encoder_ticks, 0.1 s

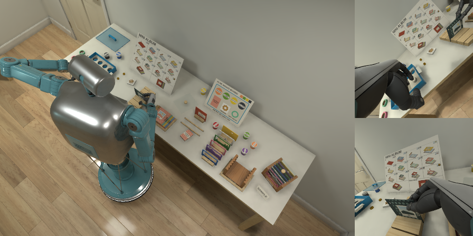R joints -11 11 -20 113 25 -29 48, 400 -41 896, 23 83 -50, 97 -26 2, 0, tips 15 39 125, 21 54 127, 5 54 126. L joints 53 102 -81 137 44 -31 42, 323 361 973, 0 0 -100, -96 29 0, 16, tips 17 -25 106, 17 -69 108, 7 -44 74. Torso joints 379. Base. Camera -444 -681 2438, 44 20 -87, 43 -90 1
1920,2178,1818,3338,2335,1713,2589,0,15,39,125,21,54,127,5,54,126,2655,3205,1121,3602,2548,1693,2531,16,17,-25,106,17,-69,108,7,-44,74,379,0,0,2048

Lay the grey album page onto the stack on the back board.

1927,2190,1812,3374,2304,1682,2637,0,16,53,119,20,45,122,5,51,123,2655,3204,1120,3602,2545,1693,2533,16,17,-25,106,17,-68,108,7,-44,74,379,0,0,2048
